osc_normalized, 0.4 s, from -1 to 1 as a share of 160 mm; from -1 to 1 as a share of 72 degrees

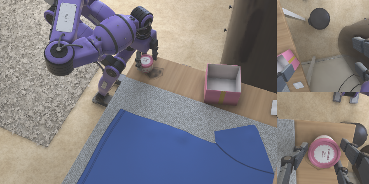R 382 -244 47, 0 0 -100, 14 99 0, 70. L 614 54 327, 0 0 -100, 0 100 0, 128. Camera 796 -1045 1141, -28 49 -83, 91 42 -6

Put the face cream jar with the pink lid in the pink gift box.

[0.003, 0.000, 0.038, 0.000, 0.001, 0.014, 0.22, 0.000, 0.000, 0.000, 0.000, 0.000, 0.000, -1.00]
